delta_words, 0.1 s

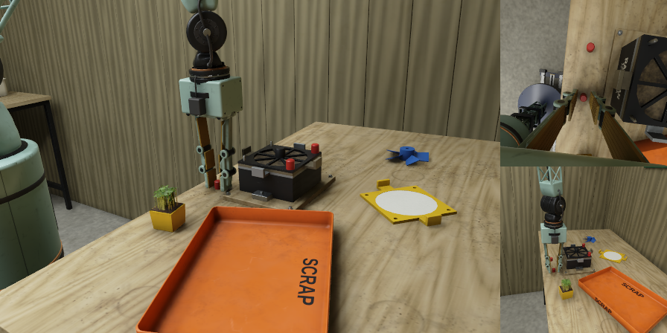R -96 383 952, 0 100 0, 83 0 -56, 33. Base. Camera 408, -2 35 94, 100 5 0

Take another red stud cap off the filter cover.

R right 0 tipaway 0 B500500500
